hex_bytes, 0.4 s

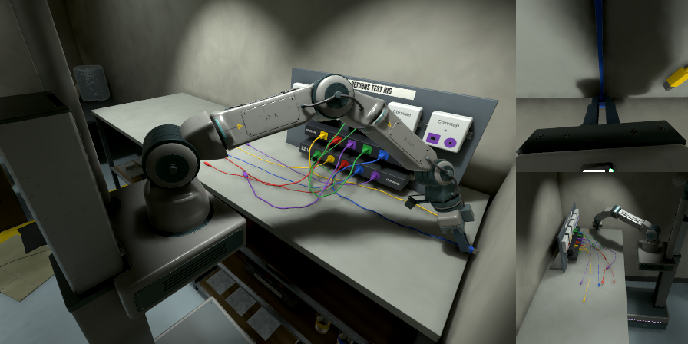R 573 529 523, 47 82 -33, 57 0 82, 11. Base. Camera 551, 1 51 86, 100 -2 0

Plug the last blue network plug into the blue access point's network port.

79680976B800800800FFF800800800
